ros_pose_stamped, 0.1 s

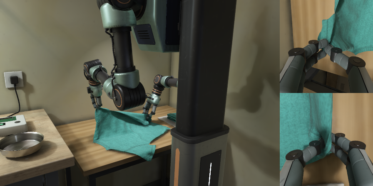R 447 -148 51, 7 38 -92, 100 2 9, 0, tips 0 -8 146, 12 5 147, -12 6 148. L 440 171 172, 37 -20 -91, -93 -1 -37, 0, tips 0 5 146, 12 -5 148, -12 -7 147. Base. Camera -619 576 520, 82 -52 -24, -53 -85 1
right_pose: {position: {x: 0.4471, y: -0.1476, z: 0.0514}, orientation: {x: -0.682, y: -0.705, z: -0.165, w: 0.107}}
right_gripper: {position: 0.0000}
right_thumb: {thumb_x: 0.0000, thumb_y: -0.0076, thumb_z: 0.1462}
right_index: {index_x: 0.0115, index_y: 0.0055, index_z: 0.1469}
right_middle: {middle_x: -0.0115, middle_y: 0.0057, middle_z: 0.1477}
left_pose: {position: {x: 0.4404, y: 0.1715, z: 0.1725}, orientation: {x: -0.682, y: 0.700, z: -0.204, w: 0.064}}
left_gripper: {position: 0.0000}
left_thumb: {thumb_x: 0.0000, thumb_y: 0.0052, thumb_z: 0.1460}
left_index: {index_x: 0.0115, index_y: -0.0049, index_z: 0.1478}
left_middle: {middle_x: -0.0115, middle_y: -0.0065, middle_z: 0.1473}
base: {forward: 0.0000, left: 0.0000, turn_left: 0.000}

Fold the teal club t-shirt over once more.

right_pose: {position: {x: 0.4522, y: -0.1476, z: 0.0511}, orientation: {x: -0.681, y: -0.706, z: -0.166, w: 0.101}}
right_thumb: {thumb_x: 0.0000, thumb_y: 0.0236, thumb_z: 0.1261}
right_index: {index_x: 0.0115, index_y: -0.0180, index_z: 0.1339}
right_middle: {middle_x: -0.0115, middle_y: -0.0209, middle_z: 0.1333}
left_pose: {position: {x: 0.4471, y: 0.1713, z: 0.1723}, orientation: {x: -0.681, y: 0.700, z: -0.205, w: 0.067}}
left_thumb: {thumb_x: 0.0000, thumb_y: -0.0098, thumb_z: 0.1380}
left_index: {index_x: 0.0115, index_y: 0.0092, index_z: 0.1408}
left_middle: {middle_x: -0.0115, middle_y: 0.0059, middle_z: 0.1411}
base: {forward: -0.0001, left: 0.0000, turn_left: 0.000}
